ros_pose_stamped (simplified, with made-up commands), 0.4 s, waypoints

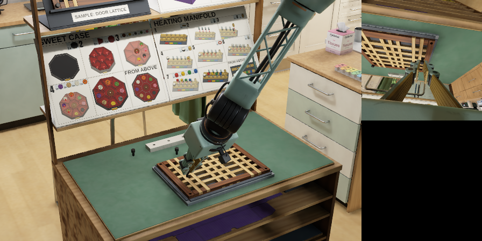R 555 623 103, 60 0 -80, 0 100 0, 12. Base. Camera -620 1306 950, 78 -44 -45, -49 -87 0
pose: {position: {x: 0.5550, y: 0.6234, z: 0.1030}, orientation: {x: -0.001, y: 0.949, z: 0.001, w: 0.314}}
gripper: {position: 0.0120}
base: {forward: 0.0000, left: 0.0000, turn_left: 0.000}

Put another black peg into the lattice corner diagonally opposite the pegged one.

pose: {position: {x: 0.5011, y: 0.6453, z: 0.0895}, orientation: {x: 0.001, y: 0.951, z: -0.001, w: 0.309}}
gripper: {position: 0.0004}
